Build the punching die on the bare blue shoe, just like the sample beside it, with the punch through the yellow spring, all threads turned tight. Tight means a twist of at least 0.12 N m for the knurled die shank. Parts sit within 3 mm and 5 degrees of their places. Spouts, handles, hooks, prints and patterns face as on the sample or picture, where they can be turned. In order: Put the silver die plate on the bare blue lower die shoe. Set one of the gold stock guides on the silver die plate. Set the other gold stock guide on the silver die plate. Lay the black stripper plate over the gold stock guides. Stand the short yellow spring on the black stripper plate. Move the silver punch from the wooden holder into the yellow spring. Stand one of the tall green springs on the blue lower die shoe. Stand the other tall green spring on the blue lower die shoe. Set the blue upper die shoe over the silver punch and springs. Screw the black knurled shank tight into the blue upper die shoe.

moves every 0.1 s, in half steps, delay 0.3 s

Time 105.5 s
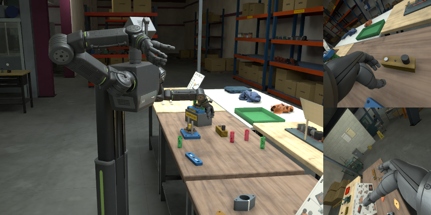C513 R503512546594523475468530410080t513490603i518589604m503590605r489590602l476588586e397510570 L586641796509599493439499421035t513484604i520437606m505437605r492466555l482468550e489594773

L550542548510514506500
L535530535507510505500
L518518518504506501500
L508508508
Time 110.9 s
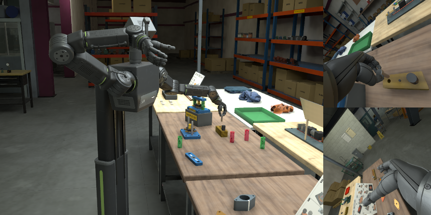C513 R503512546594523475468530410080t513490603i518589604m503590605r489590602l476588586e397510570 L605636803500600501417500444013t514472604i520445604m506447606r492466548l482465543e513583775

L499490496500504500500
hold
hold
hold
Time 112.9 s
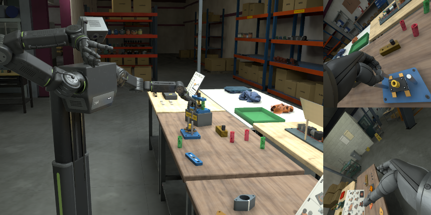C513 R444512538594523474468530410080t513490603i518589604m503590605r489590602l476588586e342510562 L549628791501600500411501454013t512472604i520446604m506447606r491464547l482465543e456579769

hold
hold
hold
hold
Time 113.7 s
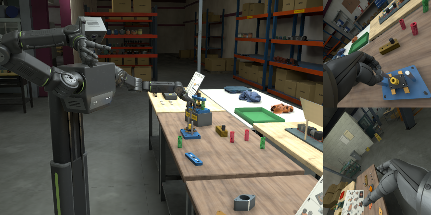C513 R443512538594523474468530410080t513490603i518589604m503590605r489590602l476588586e338510562 L548629791500600500411500454013t512472604i520446604m506447606r491464547l482465543e453579769

hold
hold
L496506499t501480492m499516492
L496516499
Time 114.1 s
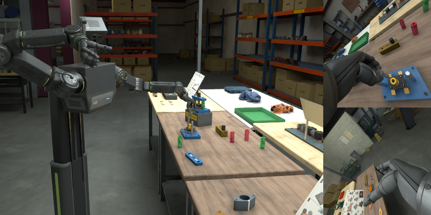C513 R444512538594524474468530410080t513490603i518589604m503590605r489590602l476588586e338510562 L548629791500600500411500454013t512472604i520446604m506447606r491464547l482465543e453579769

L496532501
L494538501
L496536501
L496528499
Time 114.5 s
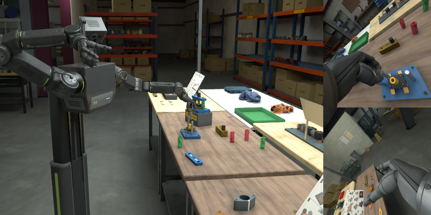C513 R444512538594524474468530410080t513490603i518589604m503590605r489590602l476588586e338510562 L548631791500600500411500454013t512472604i520446604m506447606r491464547l482465543e453580769

L498516498
hold
hold
hold
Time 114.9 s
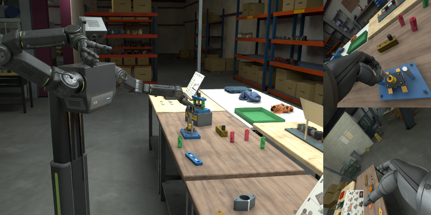C513 R444512538594524474468530410080t513490603i518589604m503590605r489590602l476588586e338510562 L548637791500600500411500455013t512472604i520446604m506447606r491464547l482465543e453582767

hold
hold
hold
L498496498
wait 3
L496498499504500499500
L495500497506500501500
L493500495510500500500
L495500495510500500500
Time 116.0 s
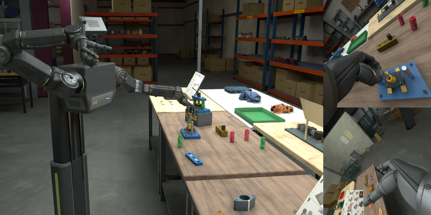C513 R444512538594524474468530410080t513490603i518589604m503590605r489590602l476588586e338510562 L548637791500600500411500454013t512472604i520446604m506447606r491464547l482465543e453582767

L495500497
hold
hold
hold
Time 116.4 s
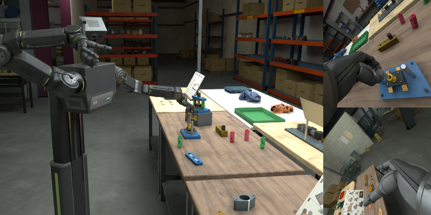C513 R444512538594524474468530410080t513490603i518589604m503590605r489590602l476588586e338510562 L547638791500600505411503454013t512472604i520446604m506447606r491464547l482465543e452583767

hold
L498500498502500500500t501480492i499505499m498517491
L498502498
L498506498
hold
L498504498
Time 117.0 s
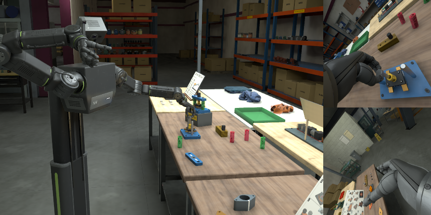C513 R444512538594524474468530410080t513490603i518589604m503590605r489590602l476588586e338510562 L547638791500600506411503454013t513472604i520446604m506447606r491464547l482465543e452583767

L498504498
L498506498
L498506498
L498508498
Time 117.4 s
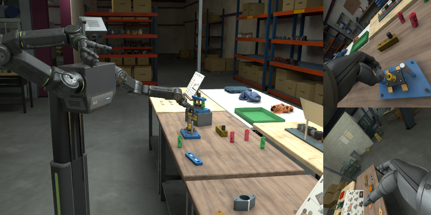C513 R444512538594524474468530410080t513490603i518589604m503590605r489590602l476588586e338510562 L547639791500600507411503454013t513472604i520446604m505447605r491464547l482465543e452583767

L498514500
L498498500
hold
hold
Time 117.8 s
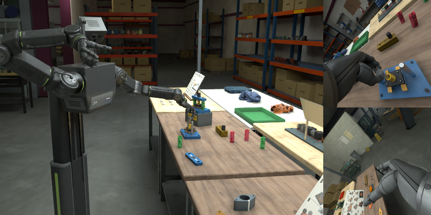C513 R444512538594523474468530410080t513490603i518589604m503590605r489590602l476588586e338510562 L547640790501600507411504455013t513472604i520446604m505447605r491464547l482465543e452584767

hold
hold
hold
L498496498
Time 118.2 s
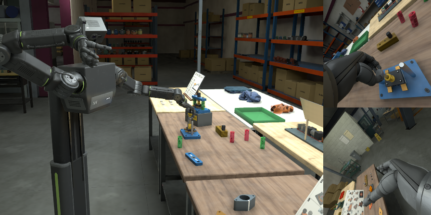C513 R444512538594524474468530410080t513490603i518589604m503590605r489590602l476588586e338510562 L547640791500600507411503454013t513472604i520446604m505447605r491464547l482465543e452584767

L498494498
L498492498
L498488498t499480492m499516492
L498488498
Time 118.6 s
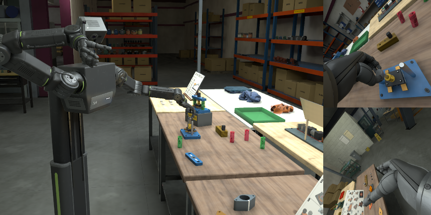C513 R444512538594524474468530410080t513490603i518589604m503590605r489590602l476588586e338510562 L547640791500600507411504454013t513472604i520446604m505447605r491464547l482465543e452584767

hold
hold
L500496500
hold
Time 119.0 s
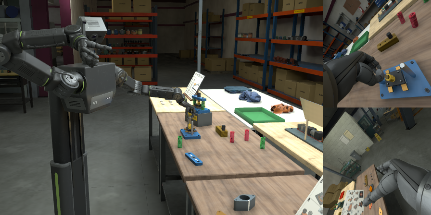C513 R444512538594524474468530410080t513490603i518589604m503590605r489590602l476588586e338510562 L547639791500600507411504455013t513472604i519446604m503448605r491464547l482465543e452583767

Lt498481492
hold
hold
L496498501496500499500
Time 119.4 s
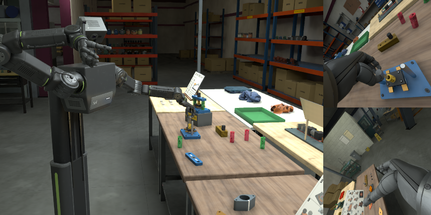C513 R444512538594524474468530410080t513490603i518589604m503590605r489590602l476588586e338510562 L547638791500600507411504455013t513472604i519446604m503448605r491464547l482465543e452583767

L497498503491500496500
L495498505487500495500
L497498505485500495500
Lt497481493i499506498
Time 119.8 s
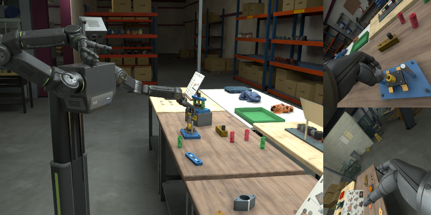C513 R444512538594524474468530410080t513490603i518589604m503590605r489590602l476588586e338510562 L547638791501600506411503455013t513472604i519446604m503448605r491464547l482465543e452583767

hold
hold
L498498498
Lt499480492i500504499
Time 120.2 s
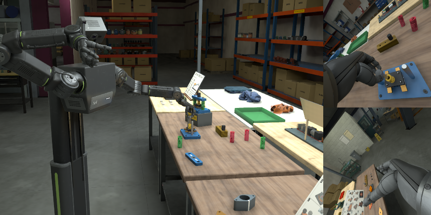C513 R444512538594524474468530410080t513490603i518589604m503590605r489590602l476588586e338510562 L547638791503600499411502454013t512472604i519446604m503448605r491464547l482465543e452584767

hold
L498500498
L500502498501500504500
L500504498
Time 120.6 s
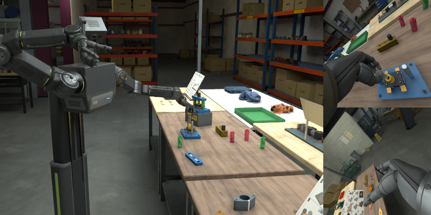C513 R444512538594524474468530410080t513490603i518589604m503590605r489590602l476588586e338510562 L547638791503600498411502454013t511473604i519447604m503448605r491464547l482465543e452584767

L500504498501500506500
L500504498
L500504498
hold
